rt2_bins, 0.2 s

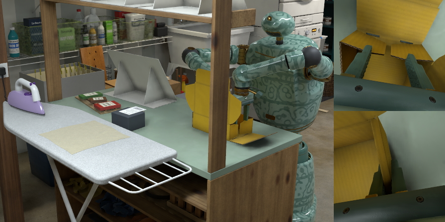R 570 -99 856, 45 -2 -89, -3 -100 1, 8. L 563 130 904, -2 -1 -100, 100 -3 -2, 59. Base. Camera 2169 1444 1614, -63 -71 -31, -75 66 0

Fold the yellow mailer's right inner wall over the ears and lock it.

0 128 127 126 118 129 128 237 128 128 128 128 128 128 114 128 128 128
